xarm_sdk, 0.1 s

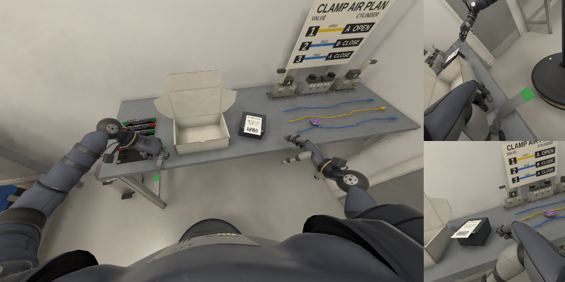R 402 -360 928, 46 68 -57, 88 -45 18, 96, tips 15 -12 123, 21 106 124, 4 106 125, -13 107 122, -28 104 102. L 449 192 876, 0 0 -100, 10 99 0, 22, tips 16 -21 106, 17 -73 108, 7 -44 74, -10 -40 66, -21 -39 60. Camera 122 -9 1435, 58 -7 -81, -12 -99 0
right.set_servo_cartesian([402.1, -359.8, 927.7, 162.5, -53.3, 77.3])
right.set_gripper_position(850)
right.move_thumb(14.9, -12.0, 123.1)
right.move_index(21.1, 105.6, 124.2)
right.move_middle(3.9, 106.3, 125.3)
right.move_ring(-12.5, 106.7, 121.6)
right.move_little(-28.1, 104.4, 102.2)
left.set_servo_cartesian([449.1, 192.0, 875.7, 179.8, 0.0, 174.1])
left.set_gripper_position(195)
left.move_thumb(16.3, -21.2, 106.4)
left.move_index(16.5, -72.8, 107.6)
left.move_middle(6.5, -43.5, 74.4)
left.move_ring(-9.9, -40.3, 66.0)
left.move_little(-21.3, -39.0, 59.8)

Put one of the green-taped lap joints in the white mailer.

right.set_servo_cartesian([402.2, -359.8, 927.6, 162.5, -53.3, 77.2])
left.set_servo_cartesian([448.0, 191.1, 860.6, 179.9, 0.0, 174.1])
left.set_gripper_position(197)
left.move_thumb(16.4, -21.0, 106.0)
left.move_index(16.2, -72.9, 107.6)
left.move_middle(6.5, -43.6, 74.5)
left.move_ring(-9.9, -40.3, 65.2)
left.move_little(-21.1, -39.1, 60.0)
